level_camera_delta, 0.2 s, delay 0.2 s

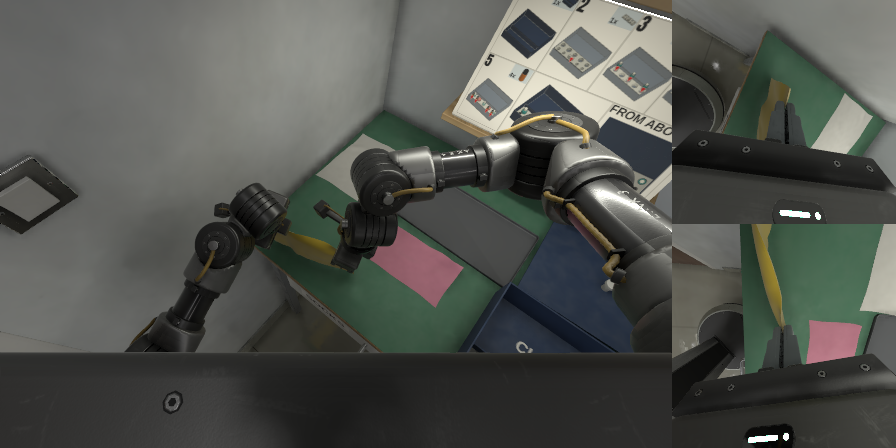R 18 641 300, -18 96 22, 39 -13 91, 2. L -144 641 367, -6 92 39, 38 -34 86, 2. Base. Head 0 60. Camera 782, 0 87 50, 100 0 0

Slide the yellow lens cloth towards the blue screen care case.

R498494492500497499503 L495494488502497499503 B500500500 E501500
